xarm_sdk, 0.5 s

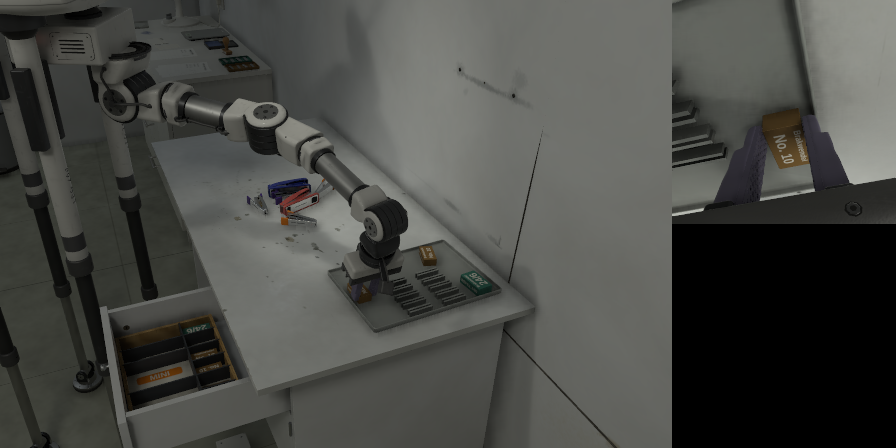R 802 -287 172, -17 30 -94, -87 -50 0, 30. Base. Camera 843 -1331 942, -8 86 -50, 100 9 0
arm.set_servo_cartesian([802.5, -286.9, 171.6, -179.7, 20.3, -60.0])
arm.set_gripper_position(234)
base.move(0.0, 0.0, 0.0)

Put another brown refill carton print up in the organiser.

arm.set_servo_cartesian([792.8, -291.6, 198.1, -180.1, 20.0, -61.9])
arm.set_gripper_position(203)
base.move(-0.1, -0.1, 0.0)
